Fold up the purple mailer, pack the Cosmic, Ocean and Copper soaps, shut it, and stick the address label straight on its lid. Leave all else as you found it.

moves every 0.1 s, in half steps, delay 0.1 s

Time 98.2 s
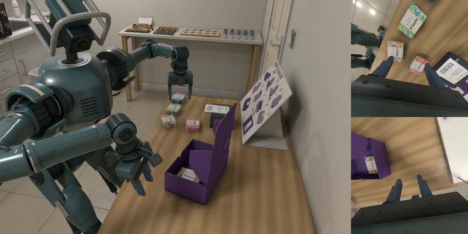C530 R481643391522597510467517407040e402595351 L506647542500600500599500515081e466605605

B496470522
B497475518
B498479514
B498485511
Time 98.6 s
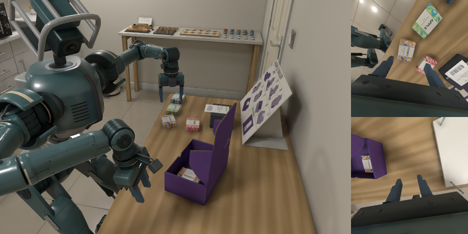C530 R481643386522597511472517406040e404595342 L497647538500600500598500520081e454605598

B499491506
hold
hold
hold
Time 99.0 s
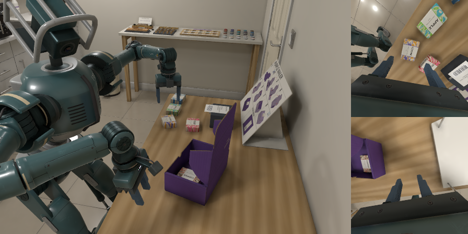C530 R481643385522597512473517405040e405595340 L495647537500600500598500521081e452605597

hold
hold
L500518500
L498536500
L498556502
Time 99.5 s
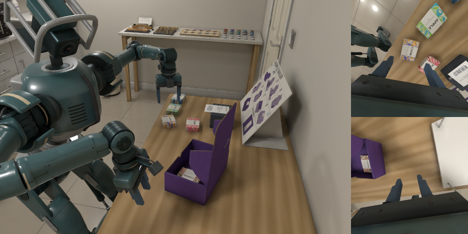C530 R481643385522597512473517405040e405595340 L495649537500600500598500521081e451605597

L498562502
L498556500498498500500
L498538500
L500520500
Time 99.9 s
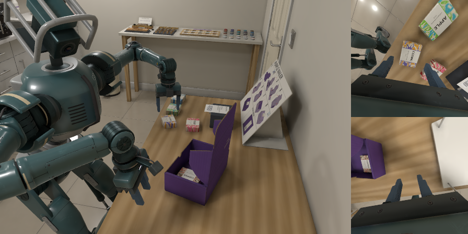C530 R481643385522597512473517405040e405595340 L495661537500600500598500522081e450606598

hold
L500502500
hold
L500500500
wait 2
L502518500
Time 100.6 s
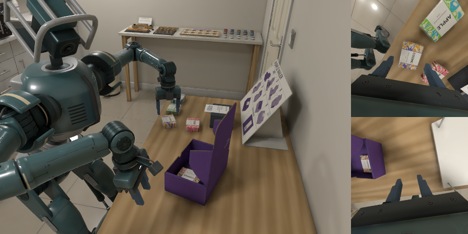C530 R481643385522597512473517405040e405595340 L495662537500600500598500522081e449606598

L502538502
L502550502500502500500
L502548502
L502544500
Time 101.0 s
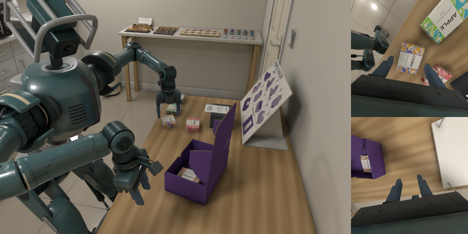C530 R481643385522597512473517405040e405595340 L495670538500600500598500521081e450606597

L500538500
L500522500
L500508500
hold
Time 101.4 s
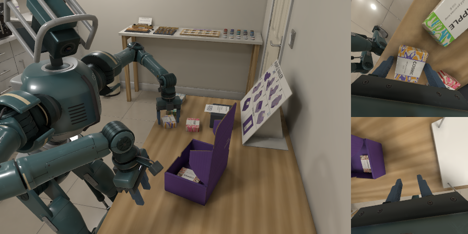C530 R481643385522597512473517405040e405595340 L495676538500600500598500521081e451606597

L500500500500500500474
hold
hold
hold
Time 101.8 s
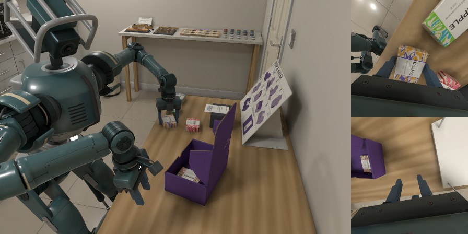C530 R481643385522597512473517405040e405595340 L495676538500600500598500521063e451606597

hold
hold
L500496500500500500492
L500482500
L498464500
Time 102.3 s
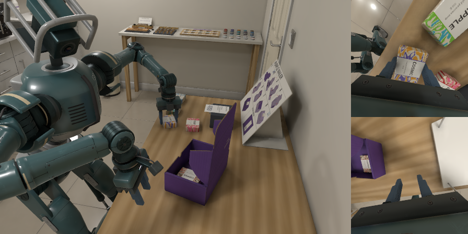C530 R481643385522597512473517405040e405595340 L495676538500600500598500521062e451606597

L498446500
L500436500
L500442500
L500458500
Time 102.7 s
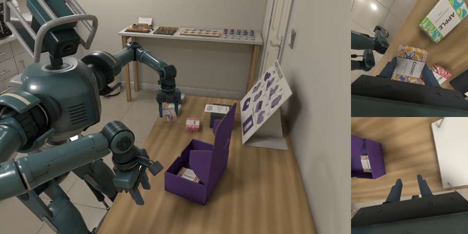C530 R481643385522597512473517405040e405595340 L495663538500600500598500521062e449605598

L500478500
hold
hold
hold
L507496475500508500500
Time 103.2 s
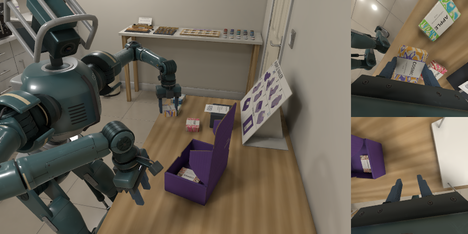C530 R481643385522597512473517405040e405595340 L495661538500600500598500521062e449605598

L517490448500518500500
L529484415502532500500
Re500502500 L538482392500540500500e621488439
L542480376500544500500
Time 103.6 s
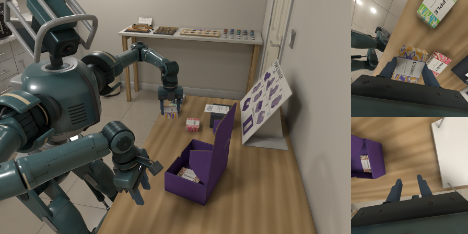C530 R481643385522597511473517405040e405595340 L499659525500600500600500505062e468604589

L542476374500546498500
L540478372498546498500
L542478374498546500500
L542478372500546500500
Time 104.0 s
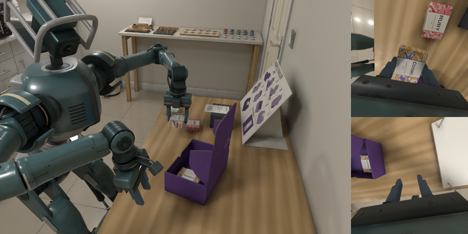C530 R481643385522597511473517405040e405595340 L507655502500600500597500476062e485602574

L544478373500546498500e568482380
L546478373498542498500e554480376
L548480377498532500500
L550488393498508500500
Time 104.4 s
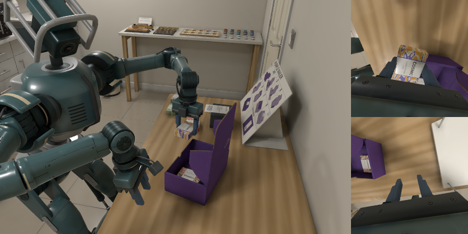C530 R481643385522597511473517405040e405595340 L517650472500600500583501444062e502598542

L551500414498484498500
L541524445498476498500
L526548471498482500500
L513572490500490500500
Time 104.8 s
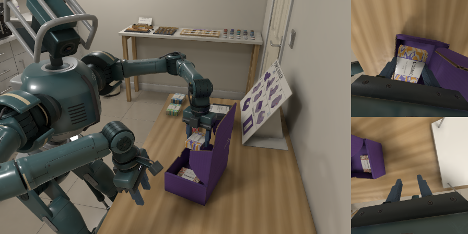C530 R481643384522597511473517405040e405595340 L525652456500600500587500451062e504600528

L504584497
L502580500
L500566502
L500552502
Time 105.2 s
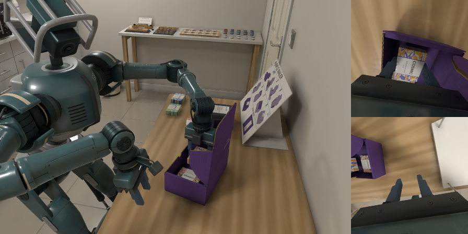C530 R481643385522597512473517405040e405595340 L526668455500600500588500453062e504608527

L500544500
L500526500
hold
hold
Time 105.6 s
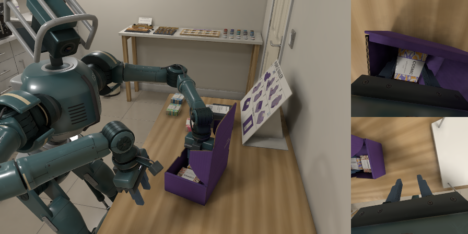C530 R481643385522597511473517405040e405595340 L526675455500600500588500453062e504610527

L500500500
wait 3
L500500500500500500510
L500500500500500500509
hold
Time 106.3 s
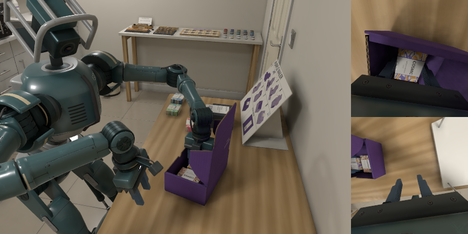C530 R481643385522597512473517405040e405595340 L526675455500600500588500453070e504610526

hold
hold
L500482500
L500460502
L500430502
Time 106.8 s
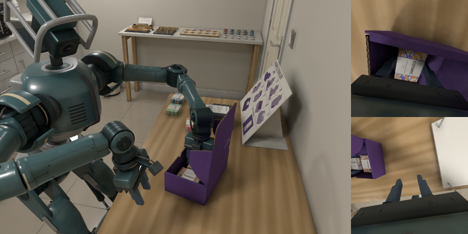C530 R481643385522597512473517405040e405595340 L526673455500600500588500453071e504609527

L500410502500500500510
L498406504500502500500
L493418507500504500500
L479442526500514500500
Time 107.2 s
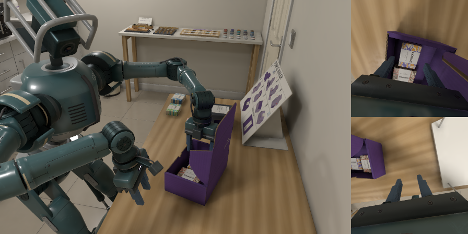C530 R481643385522597512473517405040e405595340 L526655456500600500588500452081e504600528

L466464546500524500500
L458484575500526500500
L459494600500522500500
L468506621502510500500
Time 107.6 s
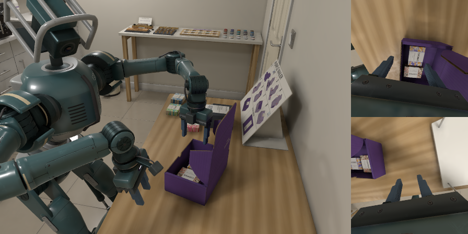C530 R481643385522597512473517405040e405595340 L519649467501600500580499440081e501599544

L480512628502496502500
L487516631500490502500
L489516634500488500500e429510612
L489516634502488500500e420504605
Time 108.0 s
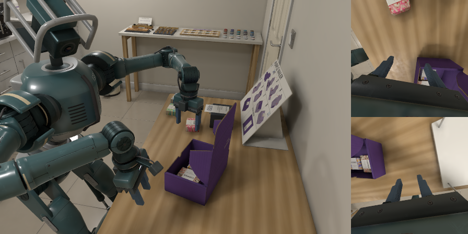C530 R481643385522597512473517405040e405595340 L515650490500600499580500440081e494601563

L489514632502488500500
L489514632500488502500
L487516631500488500500
L487516631502488500500
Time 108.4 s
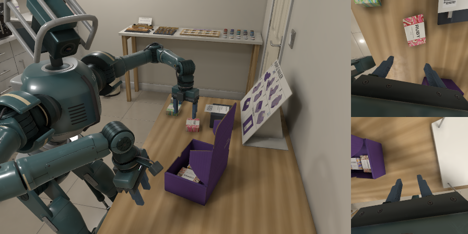C530 R481643385522597512473517405040e405595340 L514653518500600499585499447081e476603583

L489514632502488500500
L489514632500488500500
L490514630500490500500
L490514630502490500500
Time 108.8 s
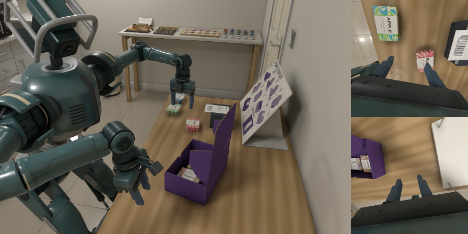C530 R481643385522597512473517405040e405595340 L511657549500600499589499455081e450605597

L489516632502488500500
Re500498500 L489516634502488500500e434506512
L489514632500488500500e447508507
L490512626500490500500e457504505
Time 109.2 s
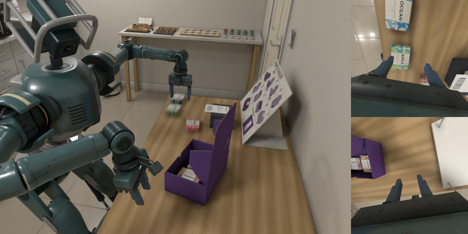C530 R481643385522597512473517405040e405595340 L509660576500600500593500462081e436606600

L489512620502490500500e469500502
L492512596502492500500e482498502
L495508568502494498500e488500500
L497504536e496502499
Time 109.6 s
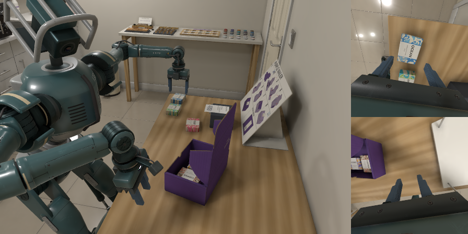C530 R481643385522597512473517405040e405595340 L507662599500600499595500469081e432606601

L498500514500498500500
hold
L502500500
hold
